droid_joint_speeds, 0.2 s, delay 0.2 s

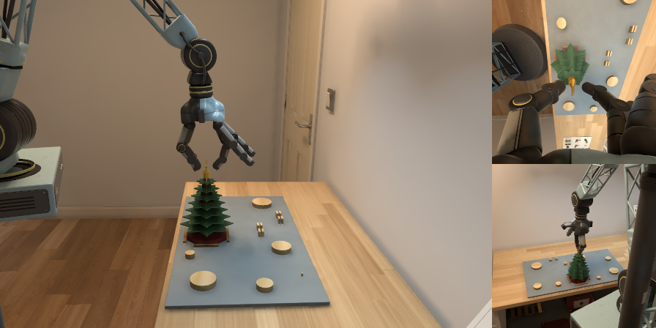R joints 13 10 6 128 -1 38 11, 545 -66 231, 7 0 -100, 95 -31 7, 30, tips 0 -28 176, 30 123 159, 0 25 178, -30 115 165. Torso joints 554. Camera 265 -1040 529, 36 89 -29, 93 -37 3

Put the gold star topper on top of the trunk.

[0.00, -0.02, 0.00, -0.01, 0.00, 0.02, 0.00, 0.81, 0.000, 0.000, 0.000, 0.000, 0.000, 0.000, 0.000, 0.000, 0.000, 0.000, 0.015, -0.013, 0.000]
